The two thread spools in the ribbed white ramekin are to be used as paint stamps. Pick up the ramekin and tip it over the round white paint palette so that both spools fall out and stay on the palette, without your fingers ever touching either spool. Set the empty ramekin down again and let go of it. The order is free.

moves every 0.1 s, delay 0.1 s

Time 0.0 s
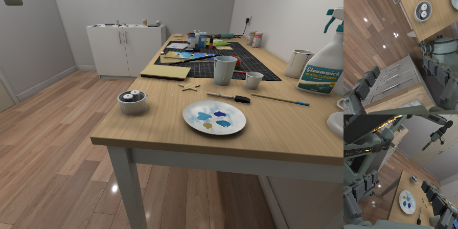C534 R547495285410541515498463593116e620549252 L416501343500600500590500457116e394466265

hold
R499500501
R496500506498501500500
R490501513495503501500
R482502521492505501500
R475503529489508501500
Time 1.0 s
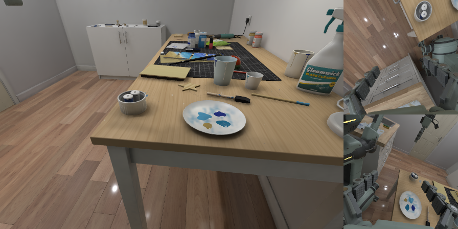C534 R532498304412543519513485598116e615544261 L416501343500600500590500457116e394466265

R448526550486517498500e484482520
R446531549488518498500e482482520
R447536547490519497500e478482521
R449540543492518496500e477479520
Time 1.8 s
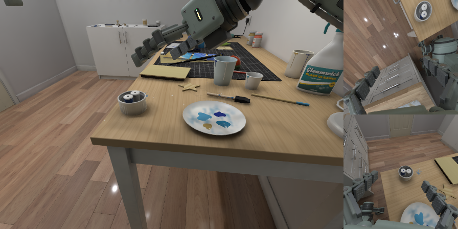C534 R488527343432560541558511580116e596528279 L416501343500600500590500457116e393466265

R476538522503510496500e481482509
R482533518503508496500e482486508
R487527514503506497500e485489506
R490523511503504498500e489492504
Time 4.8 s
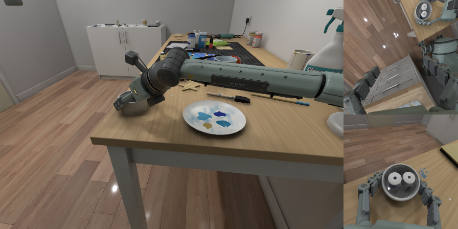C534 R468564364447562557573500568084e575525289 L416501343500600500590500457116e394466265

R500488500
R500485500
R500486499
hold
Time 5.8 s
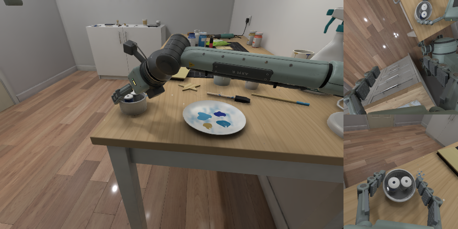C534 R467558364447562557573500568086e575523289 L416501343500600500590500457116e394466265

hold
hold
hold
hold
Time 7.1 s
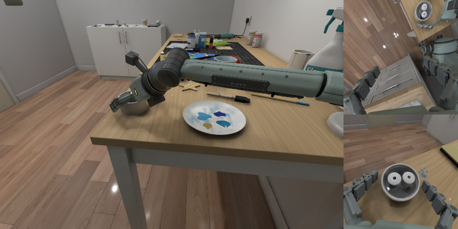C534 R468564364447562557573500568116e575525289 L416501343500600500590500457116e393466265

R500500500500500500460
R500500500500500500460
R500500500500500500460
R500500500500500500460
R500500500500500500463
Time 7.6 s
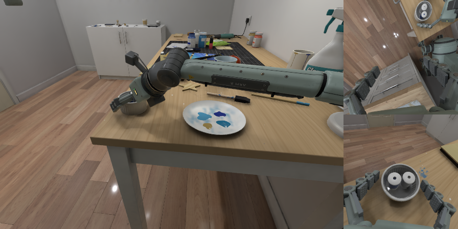C534 R468564364447562557573500568106e575525289 L416501343500600500590500457116e393466265

hold
hold
hold
R500497500
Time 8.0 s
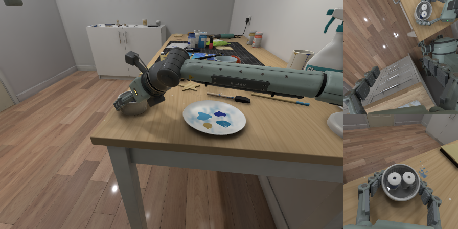C534 R468564364447562558574500568084e575525289 L416501343500600500590500457116e393466265

R500491500
R500486500
R500485499
R500488500
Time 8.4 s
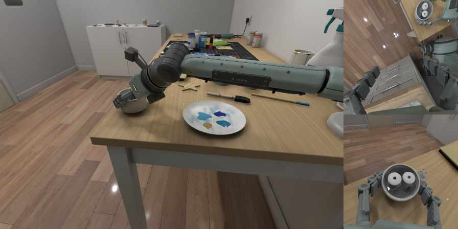C534 R468561364447563557573500568084e575523289 L416501343500600500590500457116e394466265

hold
hold
hold
R500497500498497497500
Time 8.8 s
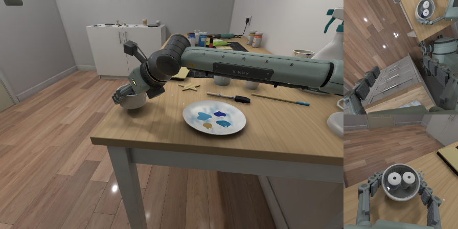C534 R468558364447562557573500568083e575522289 L416501343500600500590500457116e394466265

R501494500496494494500
R503491500495492491500
R507490499495490488500
R510489498494489487500
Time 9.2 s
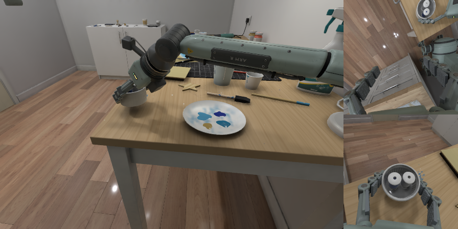C534 R468557364448570550568498573083e572519289 L416501343500600500590500457116e394466265

R514490498494489487500
R518492497494488487500
R522494497495488486500
R525495496495488486500
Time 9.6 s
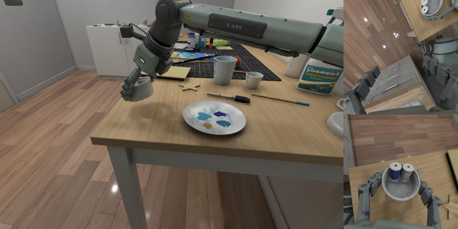C534 R474553363456583534553493585083e567514290 L416501343500600500590500457116e394466265

R527496496496489486500
R530496496496489485500
R532497495496488485500
R534498495497488485500
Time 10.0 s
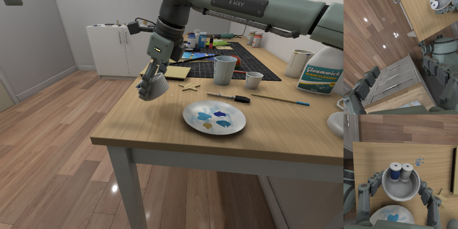C534 R486551362471593521535490593083e563510290 L416501343500600500590500457116e393466265

R536499495497489484500
R536498495498489484500
R536498494498489484500
R537499494498490484500
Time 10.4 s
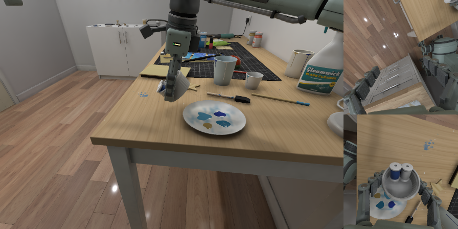C534 R501551359490599513514489598083e563506288 L416501343500600500590500457116e394466265

R536500494499489485500
R534502494500489485500
R533504494500489484500
R531505494500489484500
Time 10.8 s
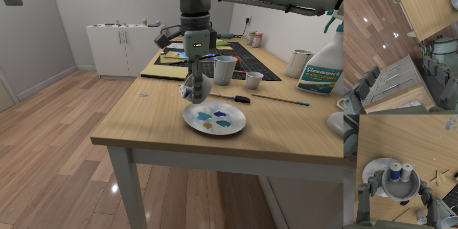C534 R517551356511599511495489599083e567502287 L416501343500600500590500457116e393466265

R529506495500490484500
R526507495501490484500
R522508495502490484500
R518508496503490484500
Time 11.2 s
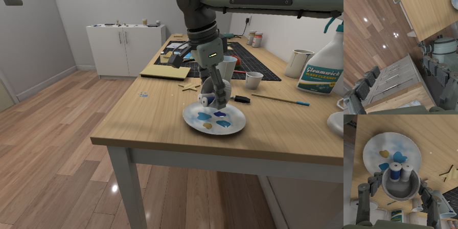C534 R530554354533593516477492597083e571500284 L416501343500600500590500457116e393466265

R514508497503490484500
R509506497503490485500
R504503498504490485500
R500501500504490486500
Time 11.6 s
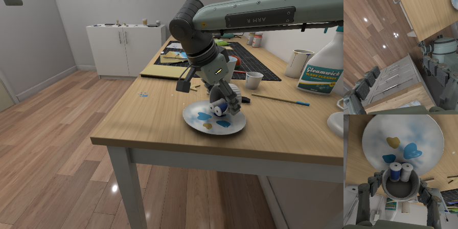C534 R537558352551582526460495591083e571497283 L416501343500600500590500457116e393466265

R499500501504491487500
R499498502505492488500
R500498502505493489500
R501498501505493490500
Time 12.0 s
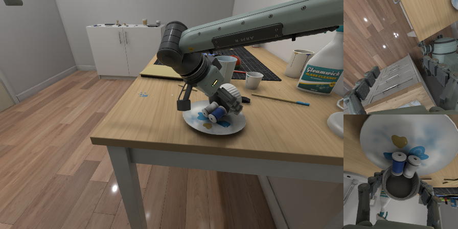C534 R537558353561568540447499585083e568495283 L416501343500600500590500457116e393466265

R501498501505493490500
R501498501505494490500
R501499501505494490500 L500500500
R501499501505495492500
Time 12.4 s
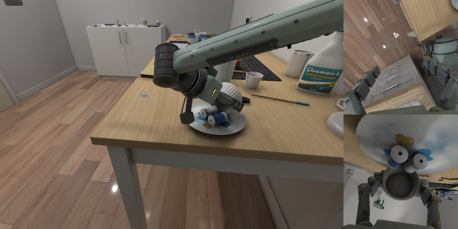C534 R537558353566555551438502579084e565492283 L416501343500600500590500457116e393466265

R500499500505496494500
hold
R500499500501499499500
hold
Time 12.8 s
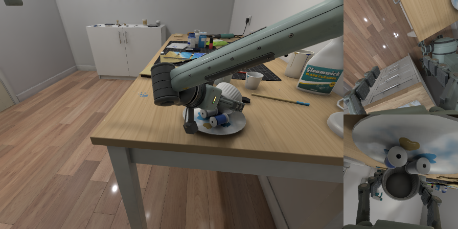C534 R537558354568545559434503575084e563491283 L416501343500600500590500457116e394466265

hold
R503497503498502503500
R507494506495505506500
R510491509494507510500
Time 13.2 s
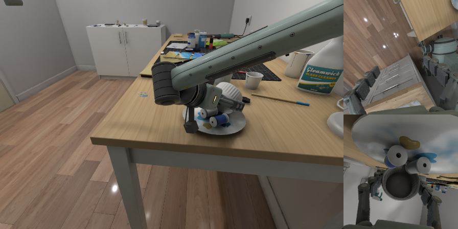C534 R538557354567546558434503575084e564491282 L416501343500600500590500457116e394466265

R510488509493508512500
R509485507493509513500
R505485504494509514500
R500486501495509514500
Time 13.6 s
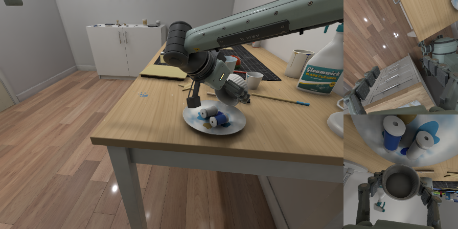C534 R542553358564564543444500583084e568492282 L416501343500600500590500457116e393466265

R495488500495510515500
R490490500495510515500
R486492500496510515500
R482494500497510514500
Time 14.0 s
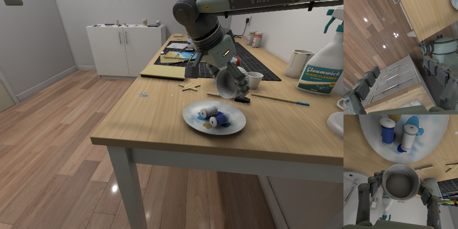C534 R541547358552581528458496590083e570493282 L416501343500600500590500457116e393466265

R479496501497510514500
R476497501498510515500
R474498501498510515500
R472497501499510515500
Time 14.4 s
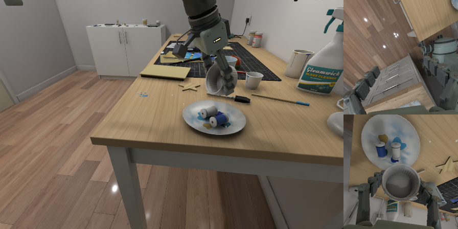C534 R531546359536592517474493596083e565496284 L416501343500600500590500457116e393466265

R470498502500511516500
R469499502500511516500
R467499502500511515500
R466499502501511515500
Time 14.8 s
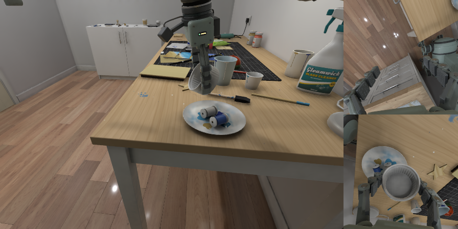C534 R518545359515598511492490599083e561499287 L416501343500600500590500457116e393466265

R466499502501510515500
R466500502502511515500
R465500502502511515500
R466501502503511515500
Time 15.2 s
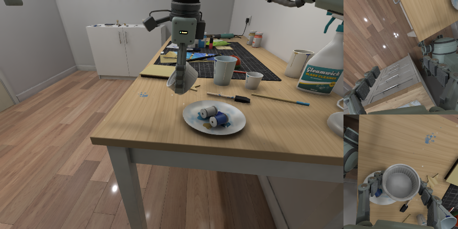C534 R503545360494599512512489599083e559503288 L416501343500600500590500457116e394466265

R468501503503511515500
R469503502503511515500
R470504502504511515500
R471507502505512515500
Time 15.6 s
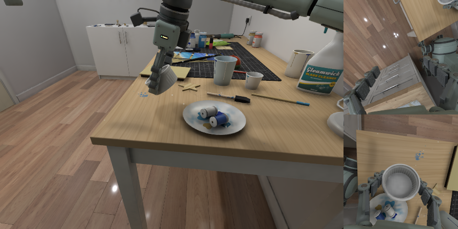C534 R489547362475595519531490595083e560506289 L416501343500600500590500457116e393466265

R474508503505512514500
R476510503505511514500
R478512502506511514500
R482514502506511514500
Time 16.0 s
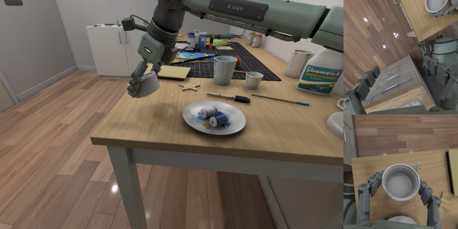C534 R476550363459586532550492586083e566512290 L416501343500600500590500457116e394466265

R485514502506511514500
R489515501506511513500e513507498
R491515500506511512500
R495513500505509510500
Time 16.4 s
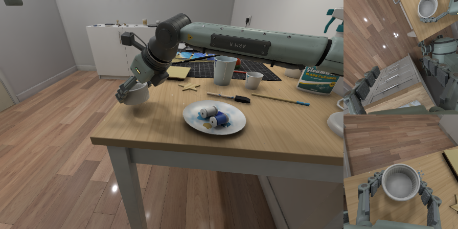C534 R469557364449572547565496576083e572517289 L416501343500600500590500457116e393466265

R498511500504506507500
R500510500503504504500
R500510500
R500506500
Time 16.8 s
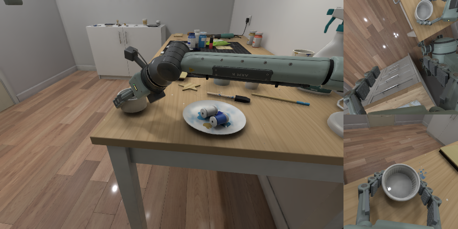C534 R468562364447563557573499568084e575520289 L416501343500600500590500457116e394466265

hold
R500500499
R500500499500500500500
R500500500500500500532
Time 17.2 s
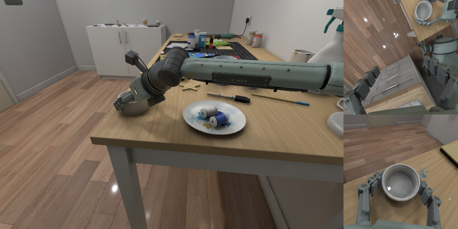C534 R468564364447562558573500568084e575521289 L416501343500600500590500457116e394466265

hold
hold
hold
hold
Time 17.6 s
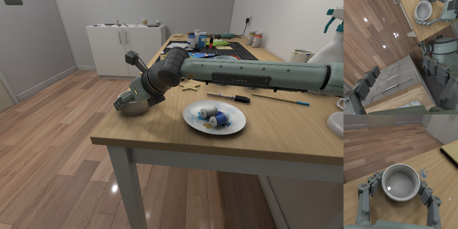C534 R468564364447562557573500568084e575521289 L416501343500600500590500457116e394466265

hold
hold
hold
R501499499
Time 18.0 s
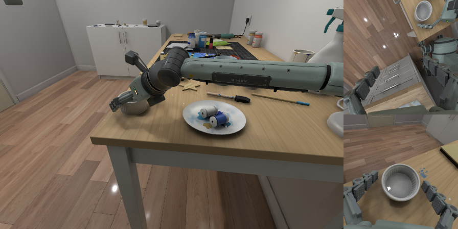C534 R468564364447562558573500568116e575521289 L416501343500600500590500457116e394466265

R504490495
R508479491
R512469488
R514464486
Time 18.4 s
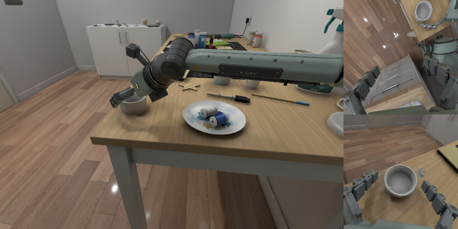C534 R470558361447562558573500568116e577518288 L416501343500600500590500457116e394466265

R514464485e515477489
R513466485
R511471488
R509478491
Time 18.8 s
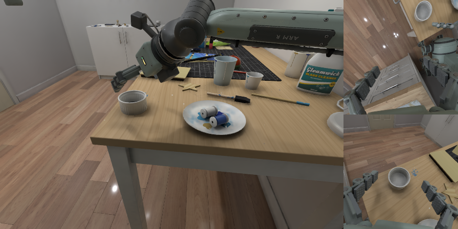C534 R476542355447562558574499568116e584509283 L416501343500600500590500457116e394466265

R504489495
R501496499
hold
hold
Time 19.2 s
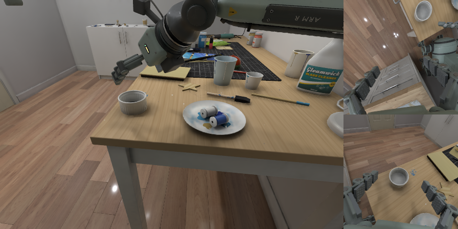C534 R478538353447562558573500568116e586507281 L416501343500600500590500457116e393466265

hold
hold
hold
hold
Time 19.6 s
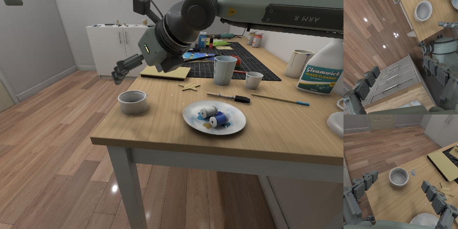C534 R478538353447562558573500568116e586507281 L416501343500600500590500457116e394466265

hold
hold
hold
hold
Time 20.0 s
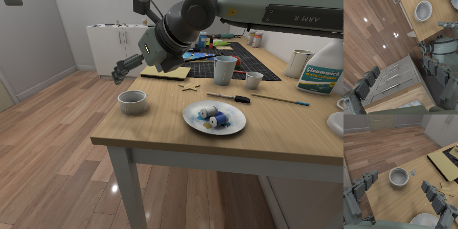C534 R478538353447562558573500568116e586507281 L416501343500600500590500457116e394466265

done
